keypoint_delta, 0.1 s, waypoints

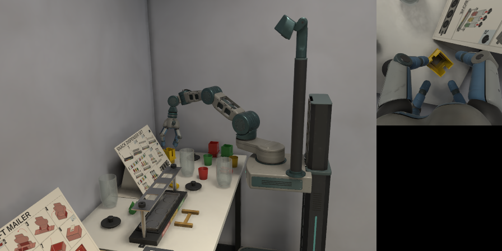R -142 726 2140, -14 97 -20, -81 0 59, 72, tips 0 -45 157, 62 0 157, 0 45 158, -45 0 157. Base. Camera 851, -1 28 96, 100 4 0

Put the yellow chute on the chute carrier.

R503509498496500502503500497t500499500i500500500m500501499r500500500 B500500500
